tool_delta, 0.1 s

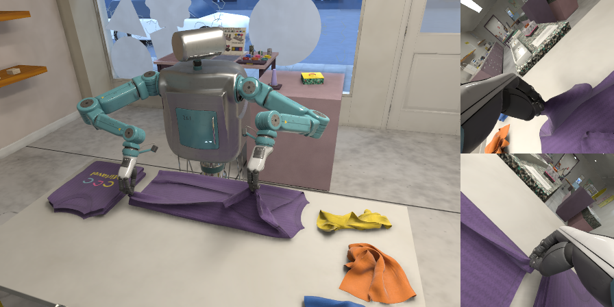R -424 747 1088, 0 100 0, -33 0 -95, 0, tips 16 44 122, 21 55 125, 4 53 124. L 60 634 927, 0 100 -1, 33 1 94, 0, tips 17 -49 121, 22 -58 126, 5 -44 121. Base. Camera 1618, -2 48 88, 100 4 0

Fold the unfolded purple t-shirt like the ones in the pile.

R500494501500500500500t504527485i498479489m501492496 L500522506499500502500t503478487i497524488m500500499 B500500500
